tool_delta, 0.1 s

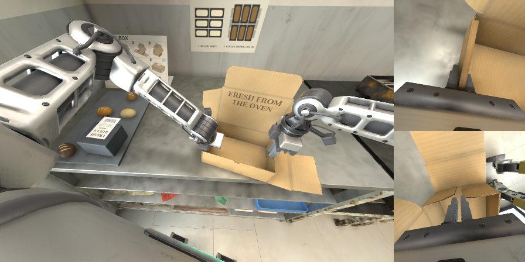R 269 401 256, 0 100 1, -32 1 -95, 9. L 50 455 334, 14 90 42, 94 0 -34, 9. Base. Head 19 49. Camera 478, 0 75 66, 100 0 0

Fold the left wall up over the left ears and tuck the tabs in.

R500500506499500500501 L493497520510504505511
